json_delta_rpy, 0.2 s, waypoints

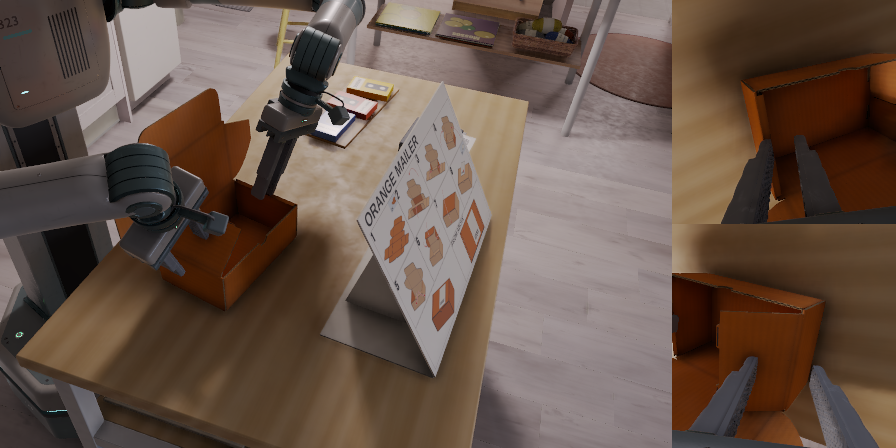R 609 -98 112, -27 38 -88, 14 -89 -43, 57. L 577 105 99, -13 -36 -92, 16 -93 34, 23. Base. Camera 1172 -490 768, -44 60 -67, 78 63 6

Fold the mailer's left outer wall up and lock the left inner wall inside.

{"right": {"position": {"x": -1.1, "y": 18.0, "z": -33.8}, "rotation": {"roll": -1.1, "pitch": -0.3, "yaw": 0.0}, "grip": 0.45}, "left": {"position": {"x": 0.2, "y": -0.9, "z": -11.1}, "rotation": {"roll": -0.2, "pitch": 0.2, "yaw": -0.1}, "grip": 0.19}, "base": {"forward": 0.0, "left": 0.1, "turn_left": 0.0}}
